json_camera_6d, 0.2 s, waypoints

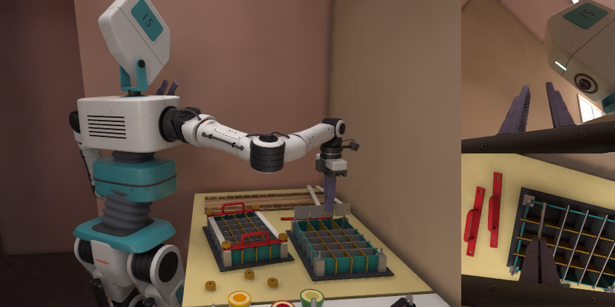R 319 173 1139, 2 98 21, 16 21 -96, 1. L -229 -261 1327, 48 -65 -59, -76 2 -64, 30. Base. Camera 1347, -3 -98 -21
{"right": {"position": [0.319, 0.173, 1.139], "rotation": [0.986, -0.053, 0.156, 0.163, 0.208, -0.964], "gripper": 0.001}, "left": {"position": [-0.229, -0.261, 1.327], "rotation": [-0.429, -0.761, 0.486, -0.765, 0.019, -0.644], "gripper": 0.030}, "base": [0.000, 0.000, 0.000]}

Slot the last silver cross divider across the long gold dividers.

{"right": {"position": [0.325, 0.191, 1.138], "rotation": [0.996, -0.046, 0.073, 0.081, 0.205, -0.975], "gripper": 0.000}, "left": {"position": [-0.229, -0.261, 1.327], "rotation": [-0.432, -0.759, 0.487, -0.767, 0.025, -0.641], "gripper": 0.030}, "base": [0.000, 0.000, 0.001]}
